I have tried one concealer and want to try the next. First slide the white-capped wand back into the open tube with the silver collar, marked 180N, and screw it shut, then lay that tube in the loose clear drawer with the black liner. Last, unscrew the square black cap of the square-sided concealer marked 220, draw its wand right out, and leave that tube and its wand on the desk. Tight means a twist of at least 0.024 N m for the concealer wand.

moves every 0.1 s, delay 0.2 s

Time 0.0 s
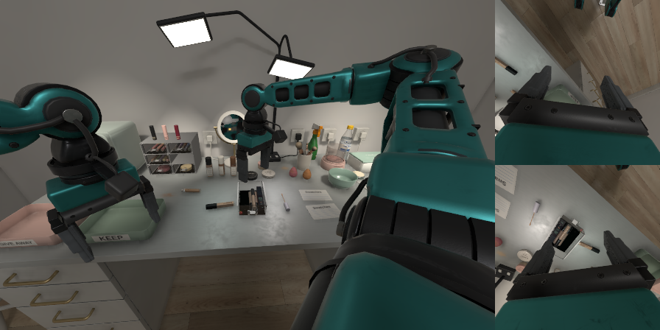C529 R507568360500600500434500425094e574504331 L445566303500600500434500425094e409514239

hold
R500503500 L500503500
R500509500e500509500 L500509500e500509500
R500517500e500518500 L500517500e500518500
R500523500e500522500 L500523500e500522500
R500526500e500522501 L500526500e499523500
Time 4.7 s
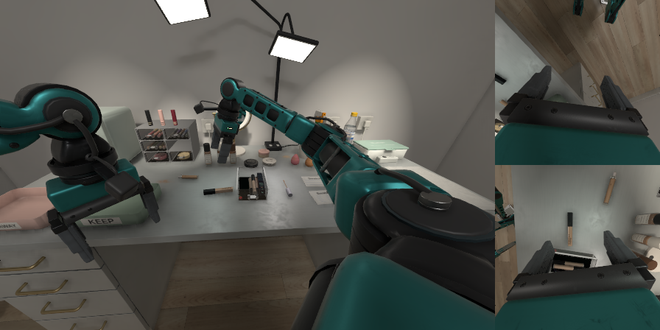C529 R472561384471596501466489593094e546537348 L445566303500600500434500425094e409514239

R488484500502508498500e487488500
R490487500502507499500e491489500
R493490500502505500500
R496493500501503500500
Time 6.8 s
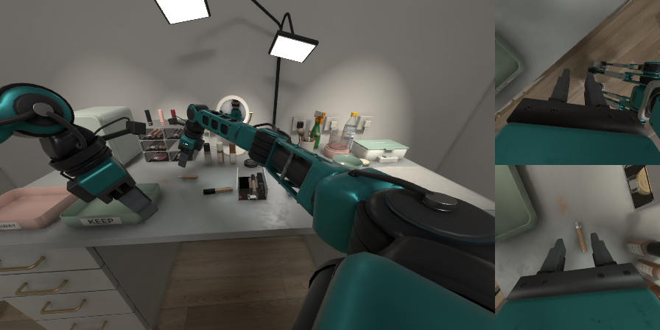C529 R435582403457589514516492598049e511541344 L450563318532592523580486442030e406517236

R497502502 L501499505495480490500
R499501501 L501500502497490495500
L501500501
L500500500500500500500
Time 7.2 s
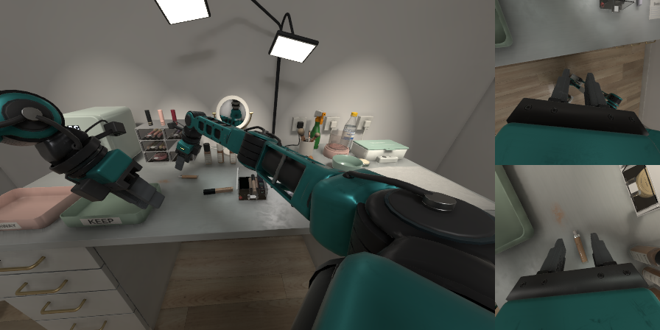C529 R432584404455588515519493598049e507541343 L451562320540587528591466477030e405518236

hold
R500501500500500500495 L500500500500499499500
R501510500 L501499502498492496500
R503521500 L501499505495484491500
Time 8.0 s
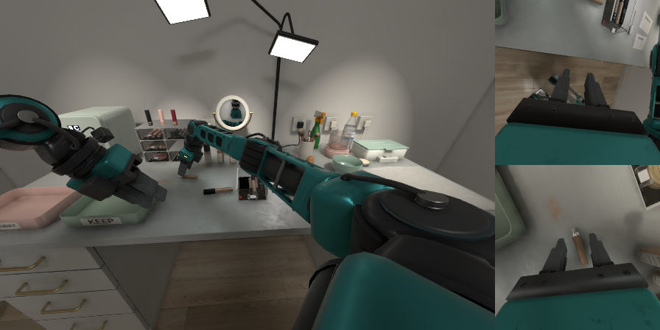C529 R433595404455588515519493598039e508547342 L452561323547582533584447514030e404519235

R500507500 L502498506491479486500
L501499505493485489500
R501501501 L501499503496492494500
hold
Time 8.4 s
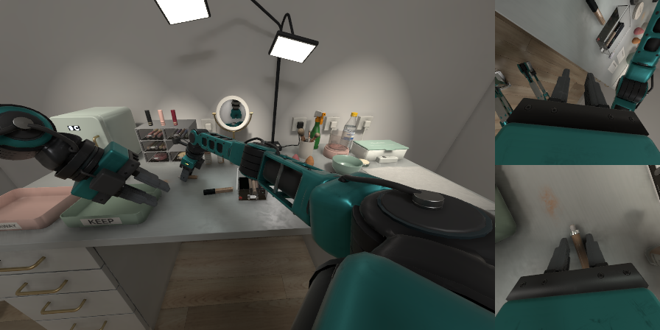C529 R433600404455588515519493598033e508548342 L453560326552577537562436544030e403520234

L500500500
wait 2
R500500500
R500499500500500500495
hold
R500499500500500500495
hold
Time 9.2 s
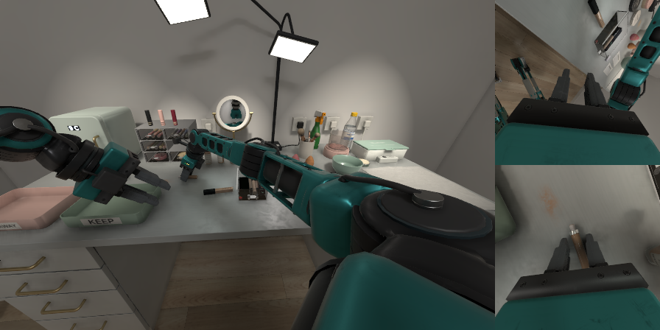C529 R433599404455588515519493598033e508548342 L453560326553576538558435548030e403520234

R499499500500500500495
hold
R500500500500500500495
hold
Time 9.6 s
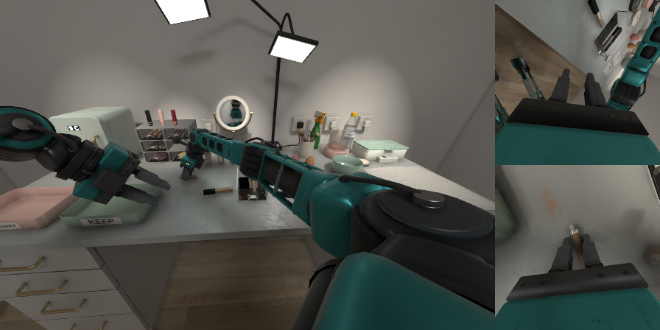C529 R433599404455588515519493598023e508548342 L453560326553576538558435548030e403520234

R500500500500500500495
hold
R500498499 L500500500499498499500
R503489497 L501499502496492494500
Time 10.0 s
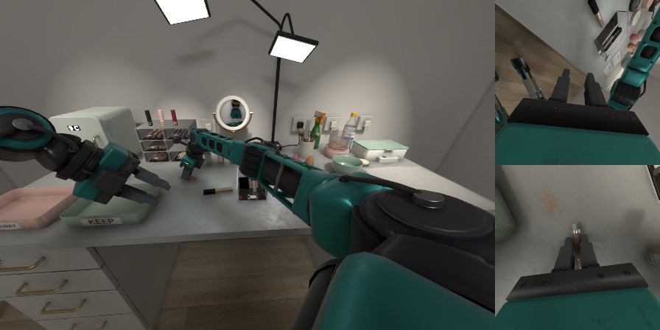C529 R433599404455588515519493598017e508548342 L453560326553576538558435548030e403520234

R507479493501498500495 L501498505492485488500
R512472488505489497500 L502498507486478481500
R516471484510479493500 L503497509482472476500
R518474483513469489504 L504496511479469472500e500501500
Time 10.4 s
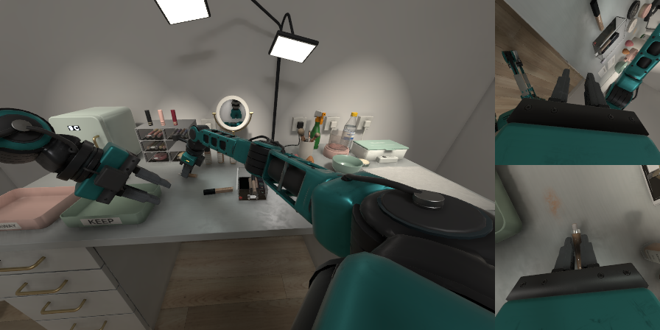C529 R435593402455588515516491598016e517546345 L453560328556572540540433563030e403521234

R519479482515463487500 L504496512476469469500
R518482482515461487500 L503496512474470467500
R518485483514460487500e516488503 L503495512473471466500
R518486483513459487500 L503495513472473465500
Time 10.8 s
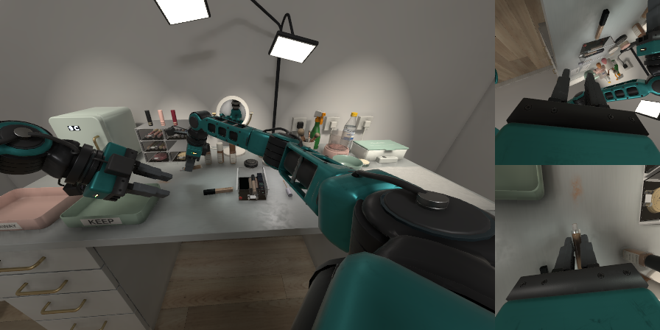C529 R443582394463592515467472590016e526542348 L455558332566560546478457587030e403523235

R517487483512459488500 L504495514472475465500
R516489483511459488500 L504496514474479468500
R517490483510458487500 L503496514477484472500
R516490484509458487500 L502496511482488478500
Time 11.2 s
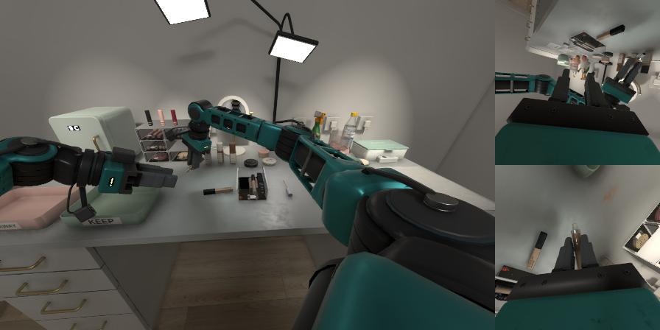C529 R451576387472595514417468546016e533538349 L456556338573543552436517575030e404527238

R515491484508458488500 L502497508487492485500
R515492483507459488500e508491501 L501498505493496492500
R515492483506459488500 L500500502
R514492483505458489500
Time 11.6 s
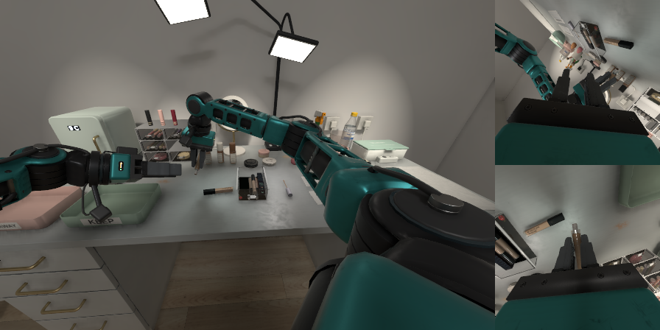C529 R458572380482598512403484482016e536535349 L457555343576535555436553556030e407529240

R514492483504457489500
R514492483503457489500
R512493483502458489500
R511493483501458489500e500493500
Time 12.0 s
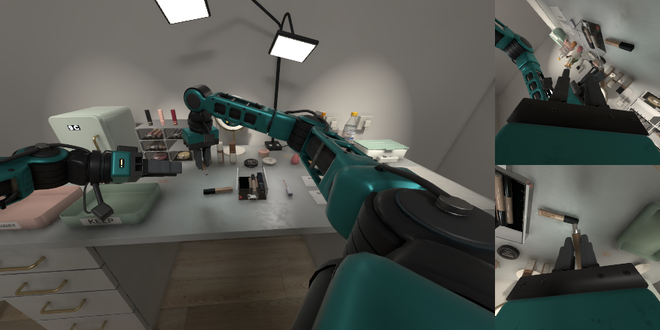C529 R465568372491599511433502426016e539533349 L457554343576534555436554555030e407529240

R511493482500457489500e499493500
R509492481499457489500e498493500
R507492481498457489500e498486499
R504492480496458490500e498478498
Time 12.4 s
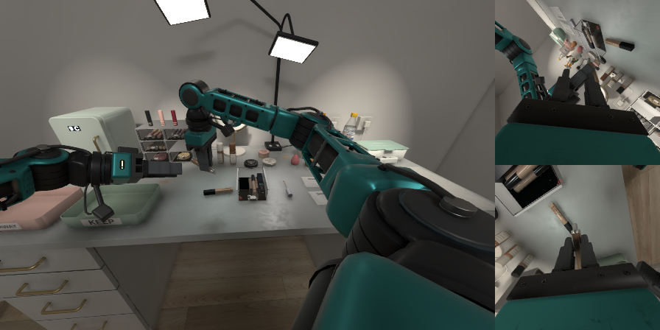C529 R470565364501600510493510401016e539531349 L457555343576534555436554555030e406529240

R501491478496461491500e495476497
R491488476497472494500e488474496
R482487476498486497500e480475495
R480489481499495499500e480480495
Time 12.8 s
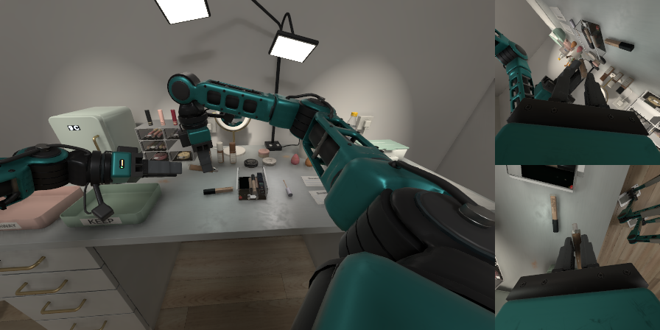C529 R471561355510599508552502414016e536520347 L457554343576534555436554555030e406529240

R485493488e485488496
R492496494500500500500
R496498498
R498499499
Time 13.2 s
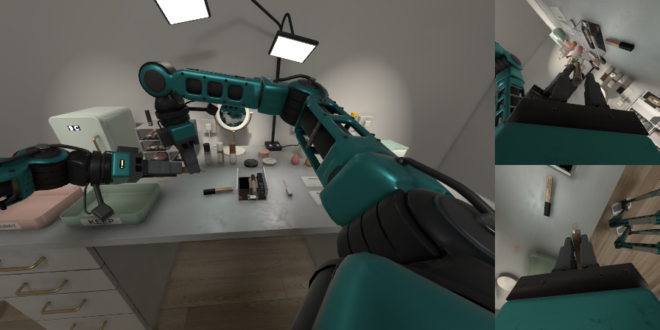C529 R463557347511599508558500419016e530514346 L457555343576534555436554555030e407529240

hold
hold
R500500500500500500507 L500500500500500500497
hold
hold
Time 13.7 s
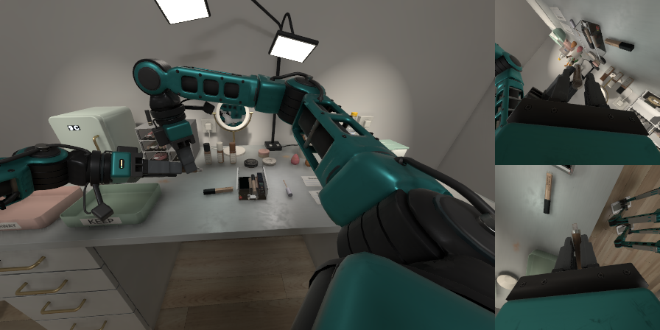C529 R463556347511599508558500419016e529514346 L457554343576534555436554555030e406529240

L501500500500500500497
hold
L500500500500500500497
hold
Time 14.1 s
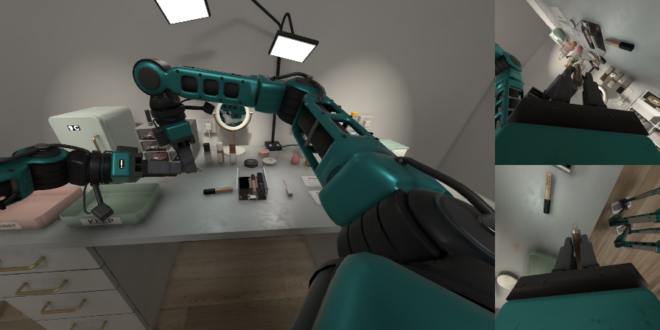C529 R463556347511599508558500419017e529514346 L457554343576534555436554555024e407529240

L500500500500500500497
hold
L500500500500500500497
hold
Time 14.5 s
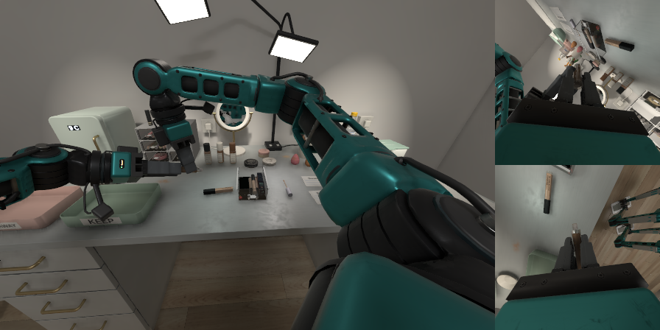C529 R463556347511599508558500419017e529514346 L457554343576534555436554555018e407529240

hold
R500500500500500500510
R500500500500500500507
hold
hold
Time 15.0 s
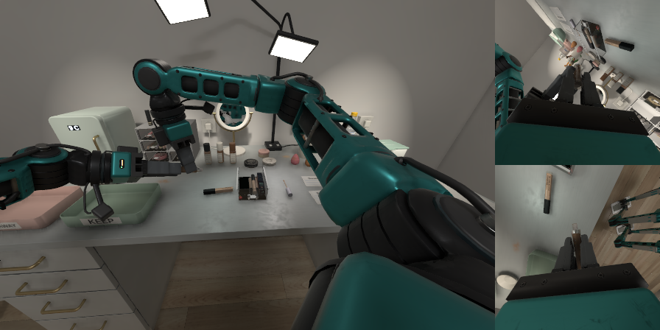C529 R463556347511599508558500419023e529514346 L457554343576534555436554555018e407529240

R503497502500500500522
R507490505
R516486511500499500500e516489498
R528487517499496500500e528492499
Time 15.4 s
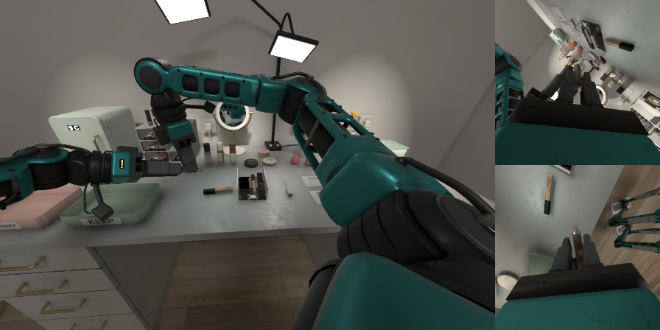C529 R464554348511599508559500419024e530513346 L457554343576534555436554555017e407529240

R539493523498490501500e538504501
R547504527497485501500e547513500
R551512528497481500500
R552518529497480500500
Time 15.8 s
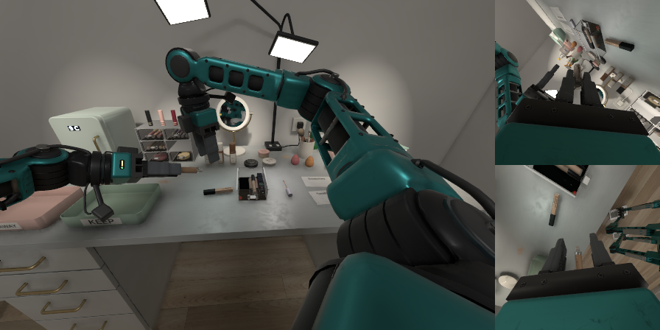C529 R477552356509599507567499426046e541513346 L457555343576534555436554555017e407529240

R551521528497480501500
R550524527497479501500
R549526526497479501500
R549528526497479501500
